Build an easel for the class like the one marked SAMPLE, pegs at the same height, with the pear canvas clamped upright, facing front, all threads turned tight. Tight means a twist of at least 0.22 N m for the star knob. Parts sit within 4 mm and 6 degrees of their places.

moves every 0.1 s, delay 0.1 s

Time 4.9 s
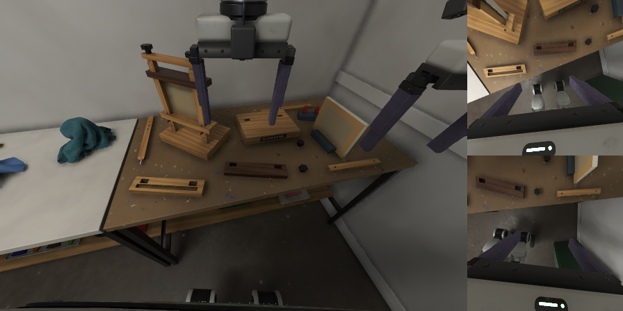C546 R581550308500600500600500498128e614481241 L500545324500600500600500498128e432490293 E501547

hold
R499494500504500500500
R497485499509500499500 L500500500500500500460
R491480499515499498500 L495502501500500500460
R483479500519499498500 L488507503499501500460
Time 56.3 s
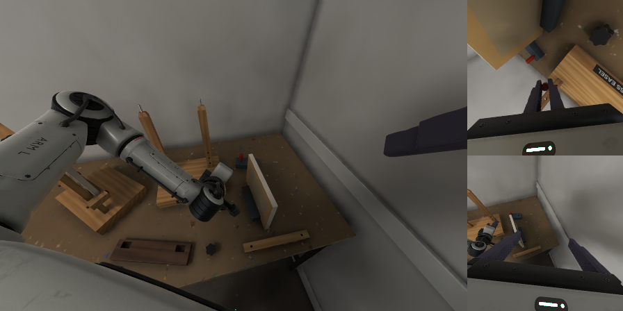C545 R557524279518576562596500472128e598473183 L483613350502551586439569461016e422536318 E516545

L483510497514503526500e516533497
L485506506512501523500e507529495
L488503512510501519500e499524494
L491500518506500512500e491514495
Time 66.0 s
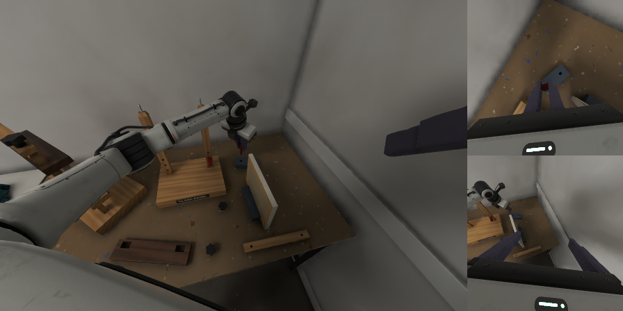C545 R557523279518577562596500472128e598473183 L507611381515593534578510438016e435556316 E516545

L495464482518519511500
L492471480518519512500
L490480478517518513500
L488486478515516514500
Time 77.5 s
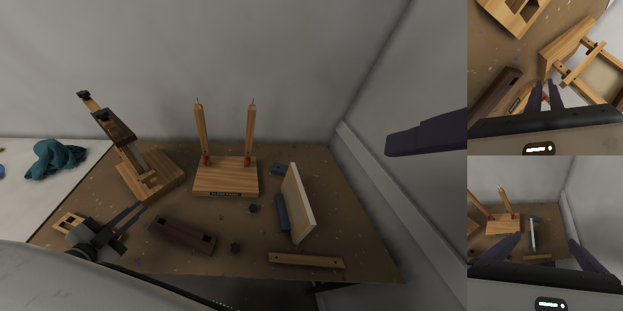C545 R558524278518576562596500472128e598473183 L419620315521540589433440543016e363530263 E516545

E591500
E596500
E579500
E548500
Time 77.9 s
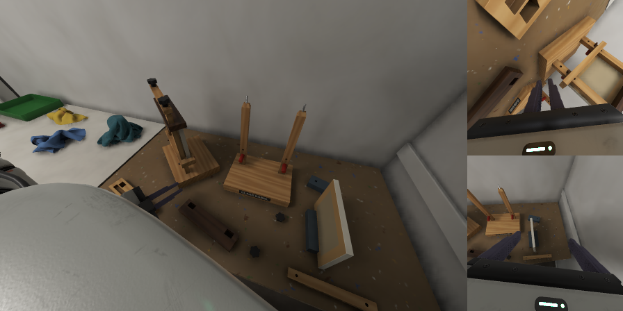C545 R570524256537576553582500442128e577473153 L450620336549540577450440563016e380530304 E535545

hold
hold
hold
hold
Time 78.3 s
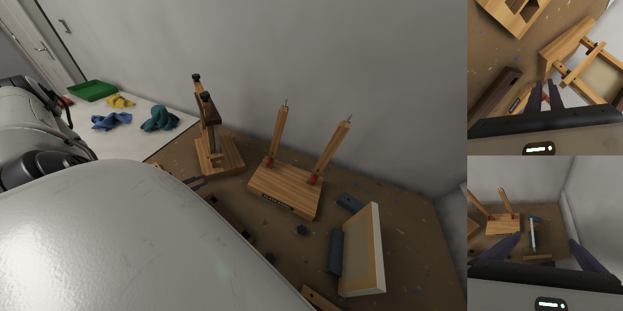C545 R573524244545576546571500430128e563473140 L468620342561540568461440570016e394530322 E545545

hold
hold
L490502503499502506500
L479504506497504512500
L472504509496506518500
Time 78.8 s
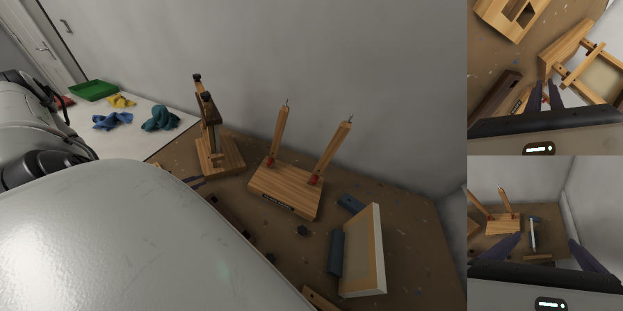C545 R573524244546577546571500429128e563473140 L466620343560545566467438571016e394528322 E545545

L468504512495509522500
L466503512494511523500
L466501510493511524500
L466500507492513524500
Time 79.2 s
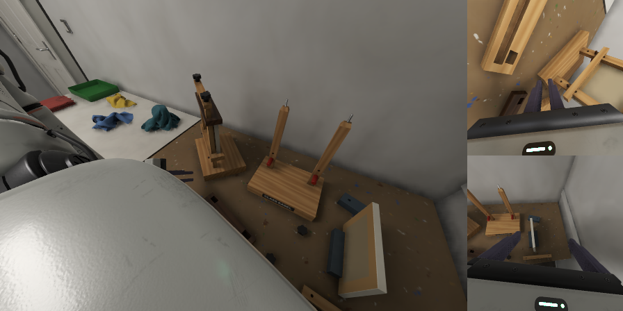C545 R573524244546576546571500429128e563473140 L452622348550568555497438579016e392508315 E545545

L467499505491514524500
L465499503490515523500
L465500500489516522500
L462503498488516521500
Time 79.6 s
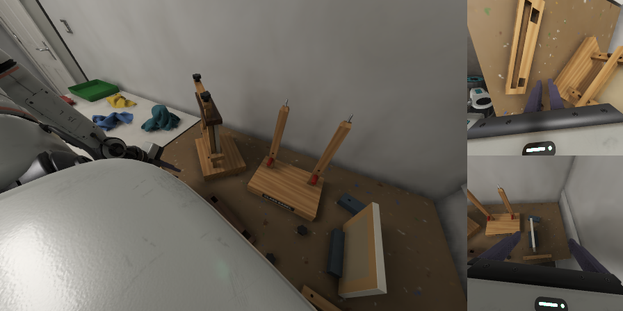C545 R573524244546576546571500429128e563473140 L437621350532588535535455582016e398491310 E545545

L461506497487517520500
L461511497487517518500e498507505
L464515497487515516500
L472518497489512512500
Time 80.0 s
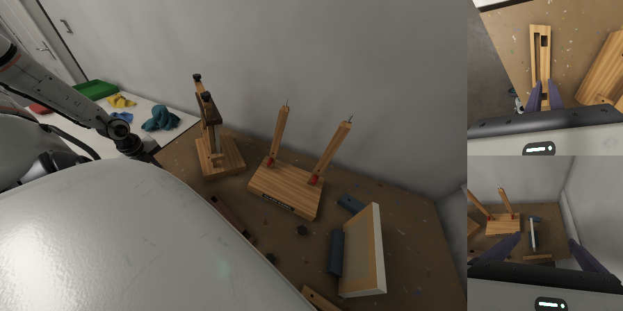C545 R573524244546576546571500429128e563473140 L420624349510599511564485575016e400490310 E545545

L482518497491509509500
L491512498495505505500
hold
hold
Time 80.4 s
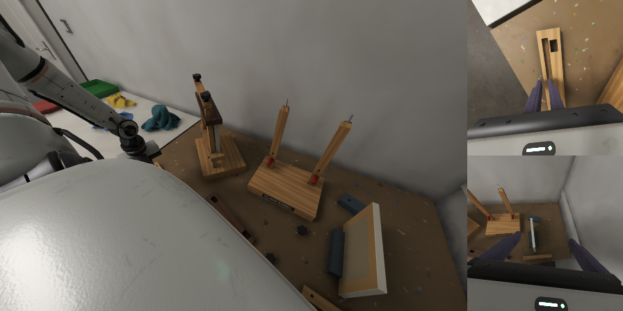C545 R573523244545576546571500429128e563473140 L414631348500600500573500568016e400496317 E545545

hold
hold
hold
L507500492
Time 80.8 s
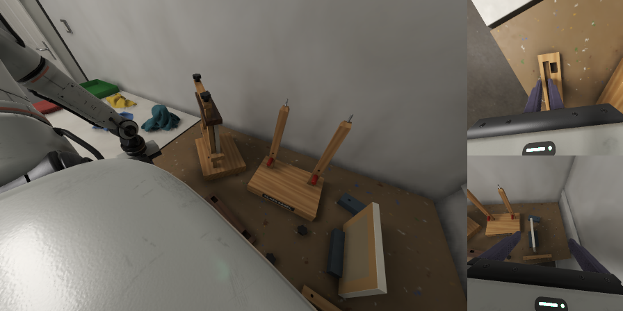C545 R573524244546576546571500429128e563473140 L414630348500600500573500569016e400496317 E545545

L513500484
L515499480500501501500
L514499482
L509500488
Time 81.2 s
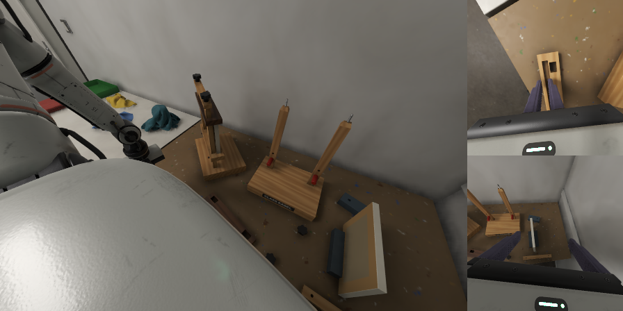C545 R573524244546576546571500429128e563473140 L419630342499600500573501568016e404493319 E545545

hold
L501501500500500499500
hold
L500500500
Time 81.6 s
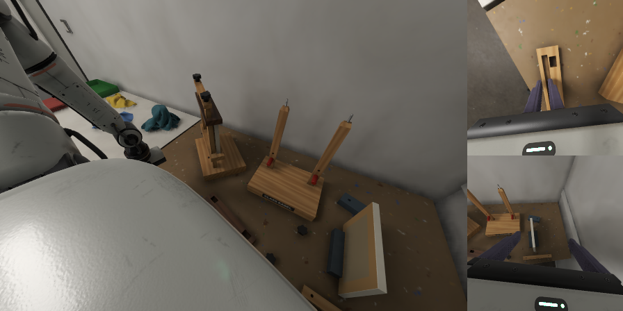C545 R573524244546576546571500429128e563473140 L420630340500600500573500568016e407492320 E545545

L501500498
L507500490
L514500481500499500500
L514504481
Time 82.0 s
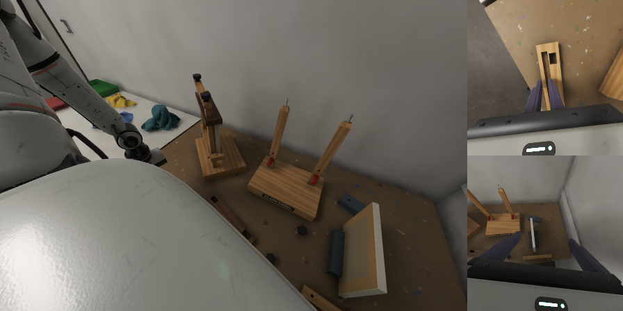C545 R573523244546576546571500429128e563473140 L423630337500600500573500568016e409491320 E545545

L510511486
L505519493
L502523498
L501516500
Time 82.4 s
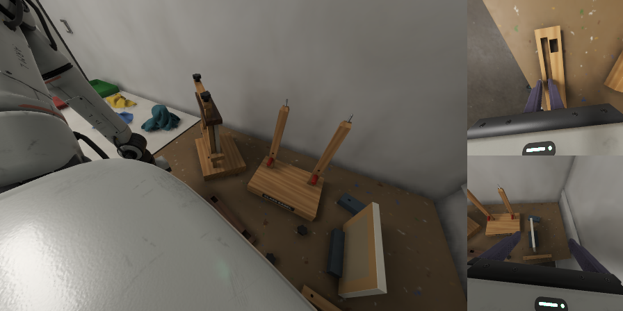C545 R573523244546576546571500429128e563473140 L426636332500600500573500569016e410495324 E545545

hold
hold
L499499501500500500483
hold
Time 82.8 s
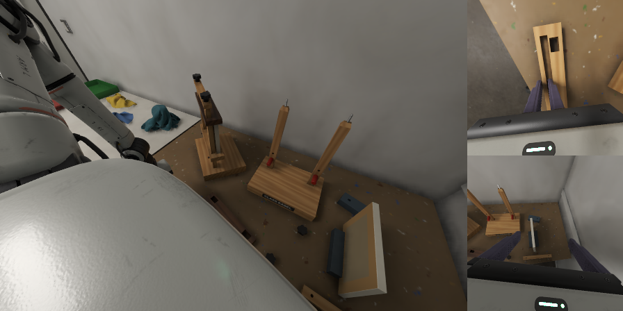C545 R573524244545576546571500429128e563473140 L426639332500600500573500569016e406499325 E545545

L500500500
hold
hold
hold
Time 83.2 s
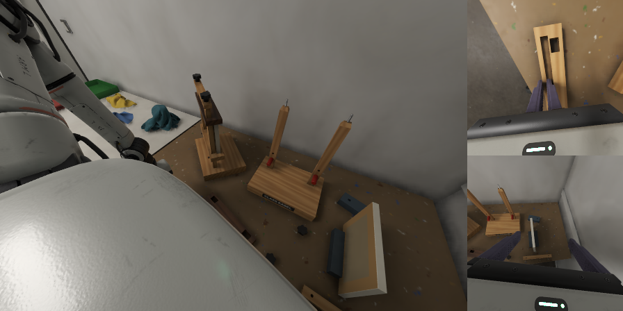C545 R573524244546576546571500429128e563473140 L426639332500600500573500569010e407499325 E545545

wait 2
L500491500
L500482500
L501479500
L502480499
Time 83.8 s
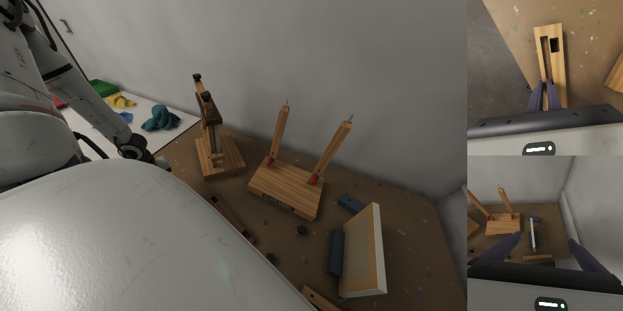C545 R573523244546576546571500429128e563473140 L426634332500600500573500569010e409495324 E545545

L506484498e515483497
L510489496e508490497
L508495497e502497499
L503498499
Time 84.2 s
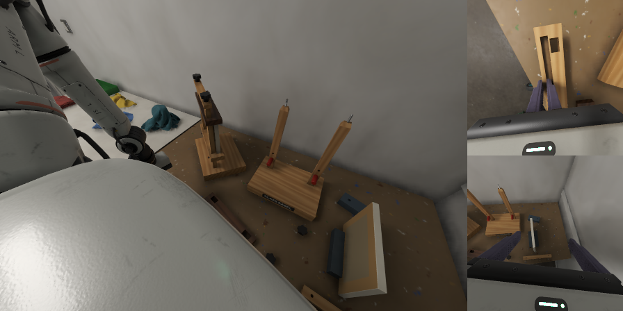C545 R573524244546576546571500429128e563473140 L429628331500600500573500569010e415488323 E545545

hold
hold
hold
Le489504494
L500500501e477508489
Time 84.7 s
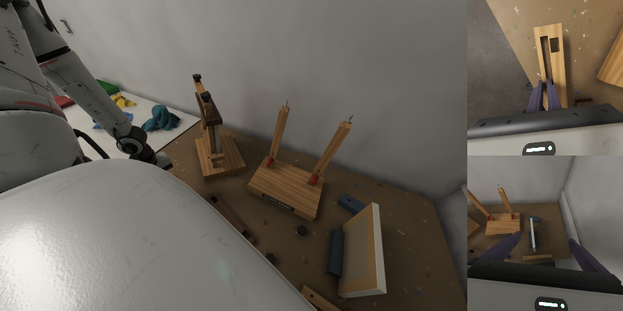C545 R573524244546576546571500429128e563473140 L430628331500600500573500569010e415488322 E545545

Le474510487
Le475511486
Le476512486
Le478512487
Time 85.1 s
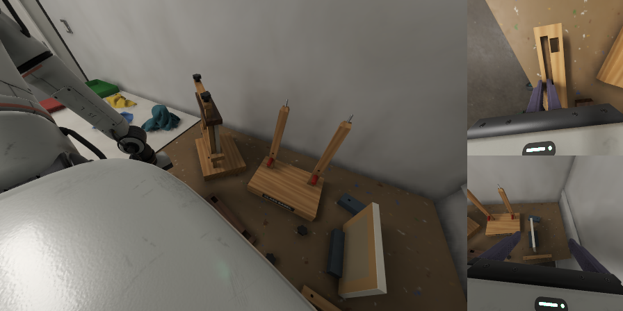C545 R573524244545577546571500429128e563473140 L430628331500600500573500569010e405491317 E545545

Le480513487
Le481514487
Le482514487
Le483514487
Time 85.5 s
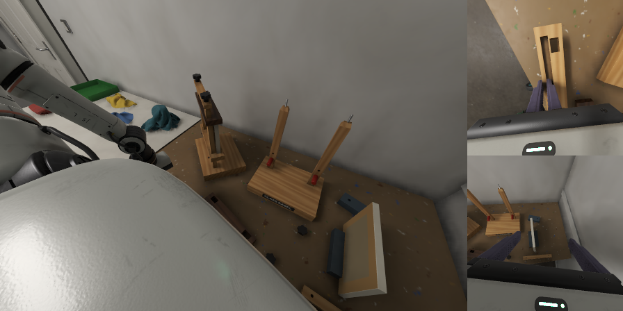C545 R573524244545577546571500429128e563473140 L430628331500600500573500569010e395497311 E545545

Le484515487
Le486515488
Le486515488
Le487516488
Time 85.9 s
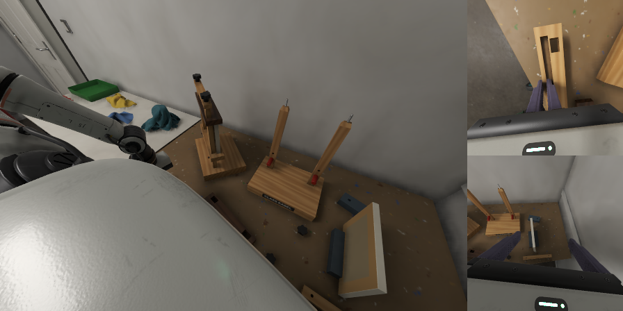C545 R573524244545577546571500429128e563473140 L430628331500600500573500569010e388503306 E545545

Le488517488
Le488517487
Le489517487
Le490518488
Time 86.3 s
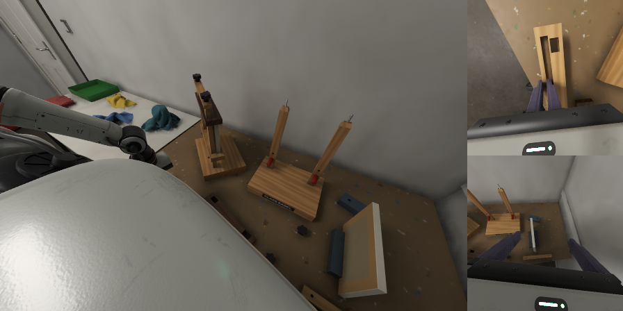C545 R573524244545577546571500429128e563473140 L430628331500600500573500569010e383511301 E545545

Le491519488
Le491520487
Le492521487
Le493522487
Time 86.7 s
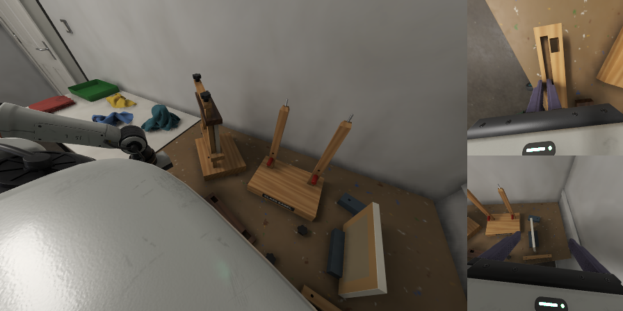C545 R573523244545577546571500429128e563473140 L430628331500600500573500569010e378519295 E545545

Le494523487
Le495522488
Le495523487
Le497526486
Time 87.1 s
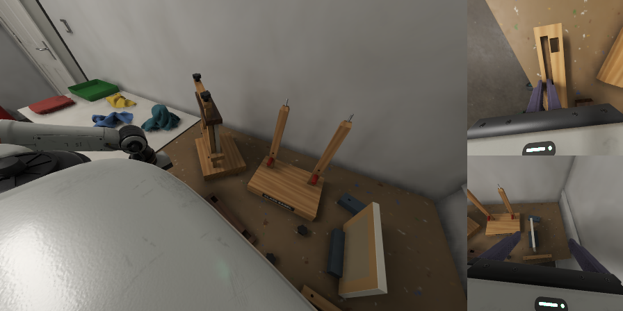C545 R573523244545577546571500429128e563473140 L430628331500600500573500569010e376529290 E545545

Le498527486
hold
hold
hold
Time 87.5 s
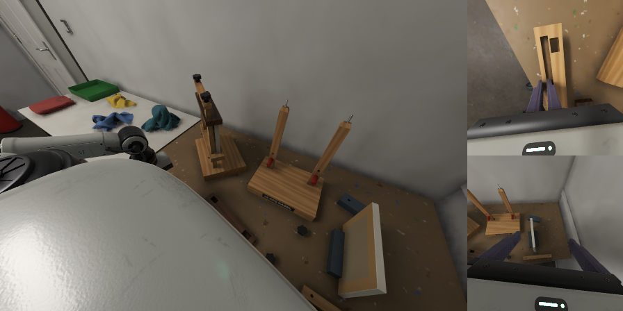C545 R573524244546576546571500429128e563473140 L430628331500600500573500569010e375538285 E545545

L513494496498499500500e503502511
L528488492495498499500e507506523
L541483490493497499500
L549480489493497499500
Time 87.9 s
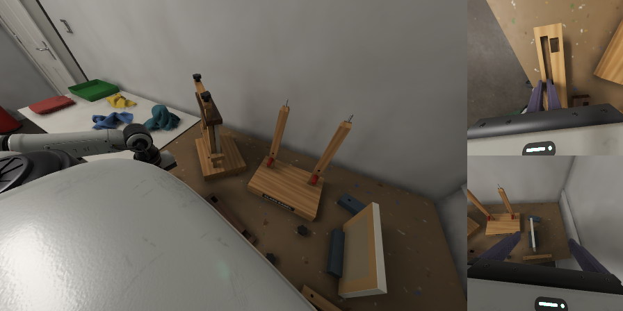C545 R573524244546576546571500429128e563473140 L435626329500600496572503570010e376539290 E545545

L554477488493497499500
L556476488493497498500
L557475489493496498500
L556473490493496499500
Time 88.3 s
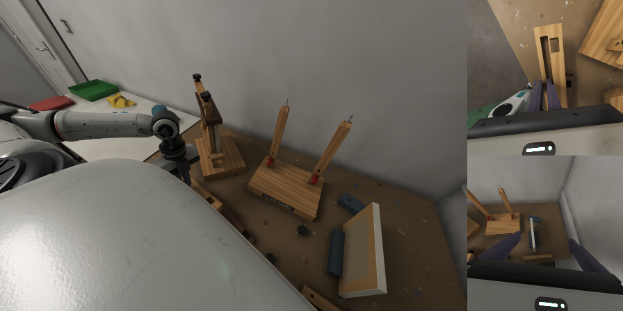C545 R573523244546576546571500429128e563473140 L458616324502599486568509572010e386537312 E545545

L555471493494497499500
L555470495495497499500
L554469497496496499500e548479532
L552467499497496499500e546475525
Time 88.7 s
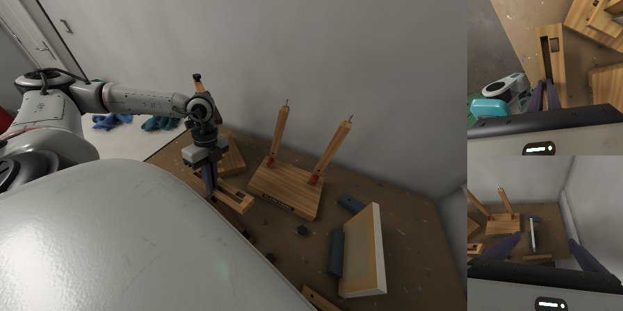C545 R573523244546576546571500429128e563473140 L482604321503597477565516575010e406530333 E545545

L550464502498496499500
L549462504499497500500
L547461507501497500500
L545459510503497501500
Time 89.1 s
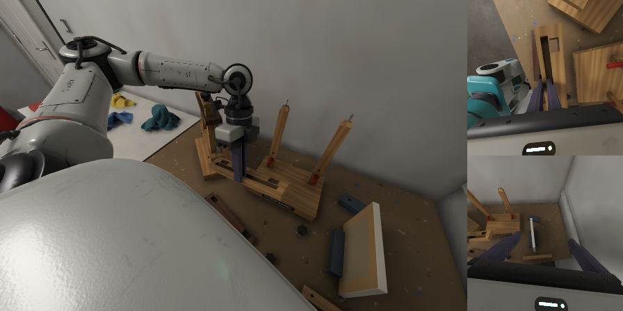C545 R573523244546576546571500429128e563473140 L504588322504596473560519578010e427519342 E545545

L542457512505497501500
L540456514506497501500e541472497
L538455517507497501500e539472493
L537454519507498501500e540473490
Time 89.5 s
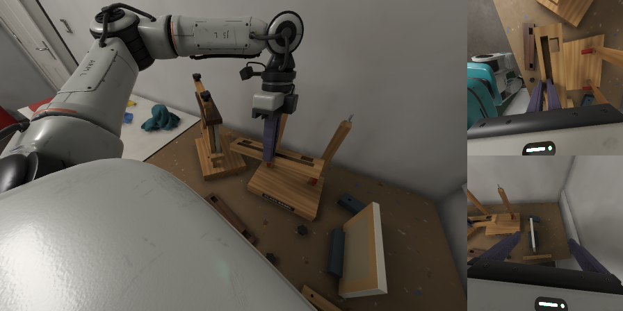C545 R573523244546576546571500429128e563473140 L523570327502598479556516581010e446508343 E545545

L536454519508498501500e540474486
L535455520509498501500
L531460518509498501500
L526468516508498500500
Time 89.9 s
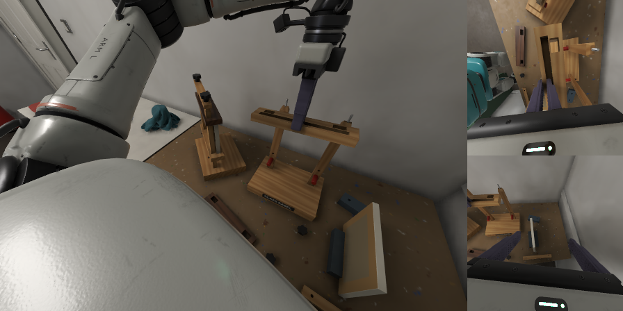C545 R573524244546576545571500429128e563473140 L539550335500600490553508584010e465497337 E545545

L520480513506499500500
L514492510504499500500
L507507506
L502516502
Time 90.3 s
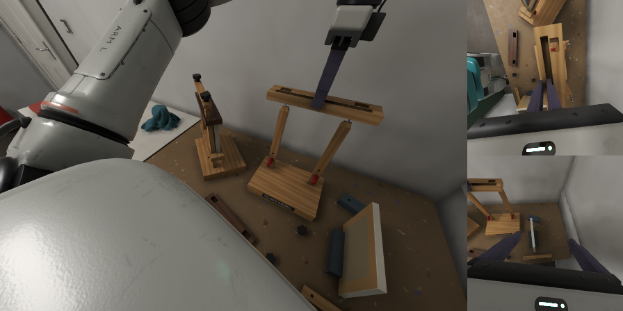C545 R573524244546576546571500429128e563473140 L548541340499600499551501586010e476493331 E545545

L500512500
L500503500
hold
hold
L506500511
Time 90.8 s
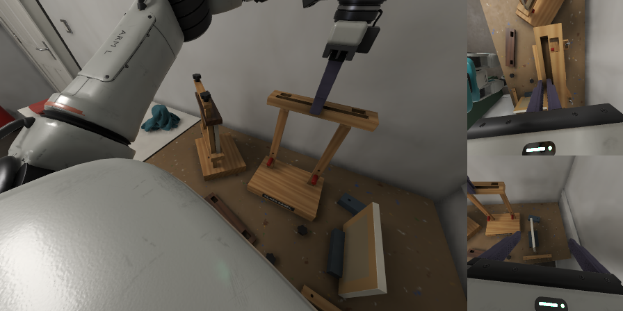C545 R573524244545576546571500429128e563473140 L549545341500600500551500586010e476494333 E545545

L511501521
L512504521501500500500
L509507516
L504513508
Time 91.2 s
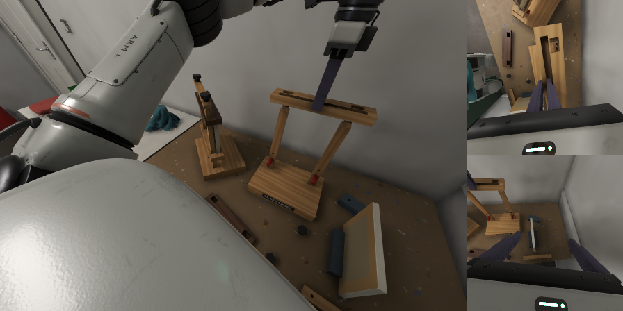C545 R573524244545577546571500429128e563473140 L552546347500600499551501586010e481496331 E545545

L501518503
L500518501
L500515500
L500514499
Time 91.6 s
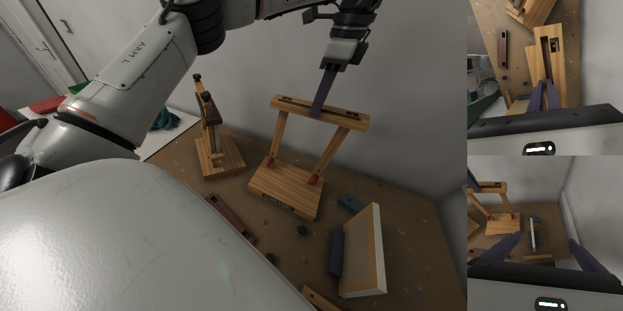C545 R573524244546576546571500429128e563473140 L553553350500600500551500586010e482499333 E545545

L500517499
L500525500e496507505
L500533501e496510506
L500536500e496513507
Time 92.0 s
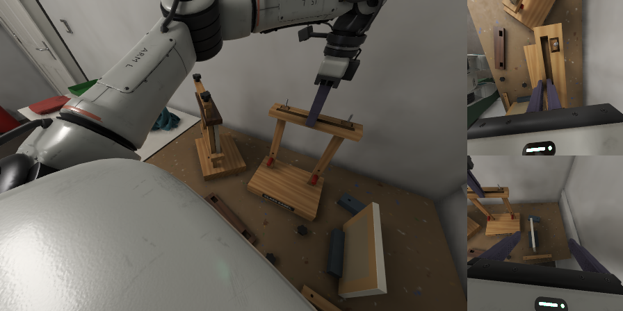C545 R573524244545576546571500429128e563473140 L554562350500600500551500586010e480502335 E545545

L500537500e497515507
L500537500e498515506
L500538500e499515505
L500537500
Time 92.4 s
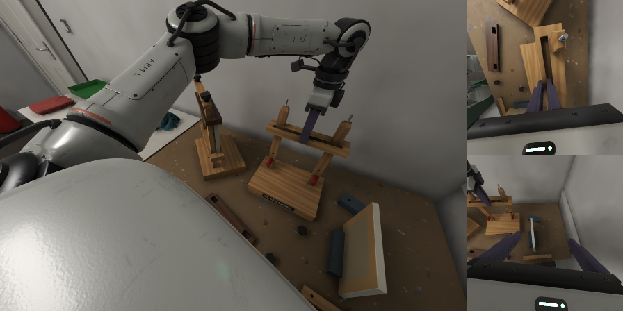C545 R573524244545576546571500429128e563473140 L554578350500600500551500586010e480509338 E545545

L499537500
L500537500
L500536500
L500530501
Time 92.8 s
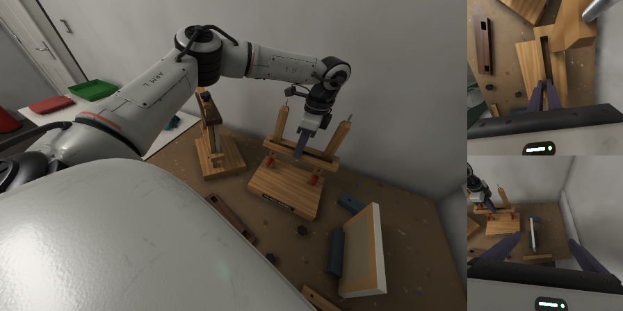C545 R573524244545576546571500429128e563473140 L553595350500600500551500586010e480516339 E545545

L500524500
L500520500
L500517500
L500509500
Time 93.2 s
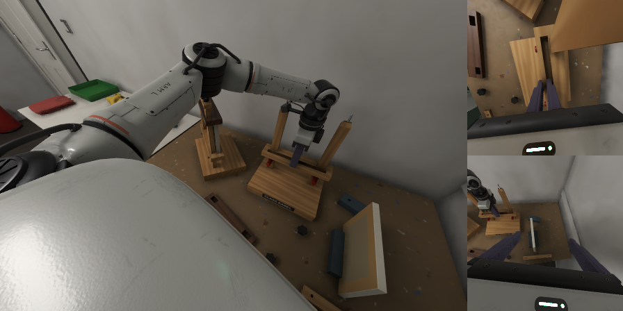C545 R573524244545576546571500429128e563473140 L553607350500600500551500586010e481522340 E545545

hold
L500499500
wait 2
L500501500
L500503500
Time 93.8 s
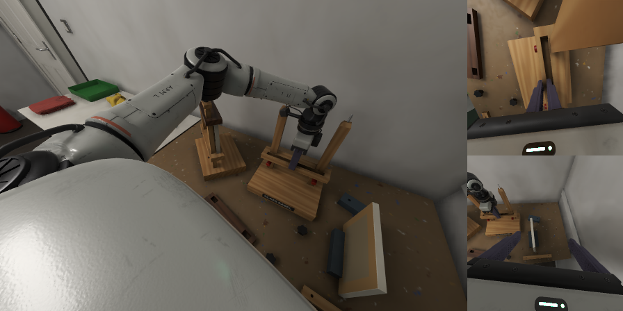C545 R573524244546577546571500429128e563473140 L553609350500600500551500586010e481523340 E545545

L501504500
L501504500
L500504500
L500500500
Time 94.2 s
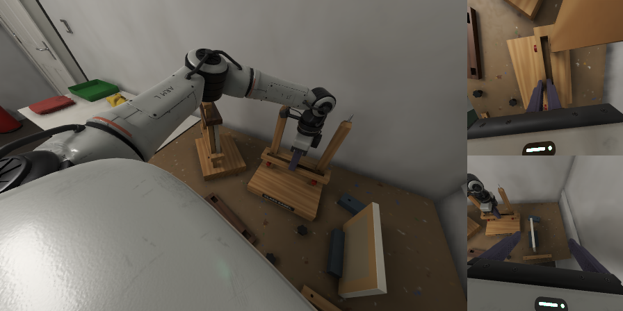C545 R573524244546576546571500429128e563473140 L554611350500600500551500586010e482524340 E545545

hold
hold
hold
hold
